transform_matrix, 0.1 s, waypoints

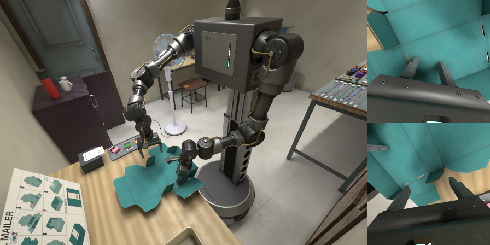R 523 -86 900, 0 1 -100, 96 -27 0, 98. L 460 79 817, 29 -19 -94, -53 -85 0, 50. Base. Camera 690 583 1584, -41 -69 -60, -83 56 -8
right matrix: 0.268 0.963 -0.001 0.523 0.963 -0.268 0.012 -0.086 0.011 -0.004 -1.000 0.900; gripper: 0.098
left matrix: 0.793 -0.534 0.294 0.460 -0.501 -0.845 -0.186 0.079 0.348 0.000 -0.938 0.817; gripper: 0.050
base: 0.000 0.000 0.000

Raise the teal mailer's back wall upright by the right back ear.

right matrix: 0.106 0.994 -0.025 0.523 0.994 -0.105 0.014 -0.086 0.012 -0.026 -1.000 0.870
left matrix: 0.793 -0.536 0.290 0.459 -0.502 -0.844 -0.186 0.079 0.344 0.002 -0.939 0.811
